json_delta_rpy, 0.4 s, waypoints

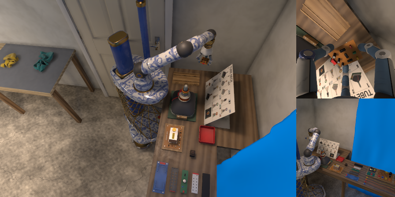R 228 503 241, 1 1 -100, 60 80 2, 67, tips 0 -40 147, 36 21 147, -37 21 147. Base. Camera 786 -461 1366, -45 30 -84, 65 75 -8

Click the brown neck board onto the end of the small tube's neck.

{"arm": {"position": {"x": 14.3, "y": -132.0, "z": 72.8}, "rotation": {"roll": -0.5, "pitch": 0.8, "yaw": -24.1}, "grip": 0.45, "thumb": {"thumb_x": 0.0, "thumb_y": 1.4, "thumb_z": -0.2}, "index": {"index_x": -1.4, "index_y": -0.7, "index_z": -0.2}, "middle": {"middle_x": 1.1, "middle_y": -0.9, "middle_z": -0.2}}, "base": {"forward": 0.1, "left": -0.1, "turn_left": 0.0}}
